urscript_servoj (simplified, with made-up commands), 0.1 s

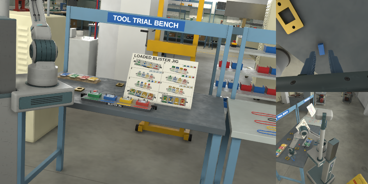R joints -77 40 -14 115 21 28 52, 245 415 892, -1 0 -100, -9 -100 0, 28. Torso joints 593. Base. Camera -677 -1470 1423, 66 70 -26, 74 -66 11
servoj([-1.3505, 0.7017, -0.2517, 2.0063, 0.3707, 0.4838, 0.9131])
rq_move(191)
set_torso([0.593])
set_base([0.000, 0.000, 0.0000])

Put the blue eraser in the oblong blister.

servoj([-1.3224, 0.7479, -0.2102, 1.9986, 0.3600, 0.4370, 0.8482])
